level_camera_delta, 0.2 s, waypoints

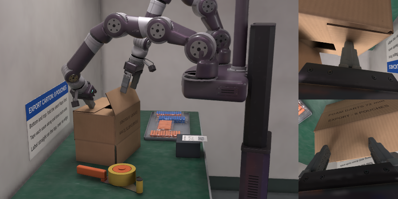R -93 345 1674, -29 95 11, -38 -1 -92, 94. L -253 407 1608, 25 74 62, -92 -1 38, 0. Base. Camera 658, 0 23 97, 100 0 0

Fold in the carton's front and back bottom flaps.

R480524508501501501500 L501505499499500499500 B500500500
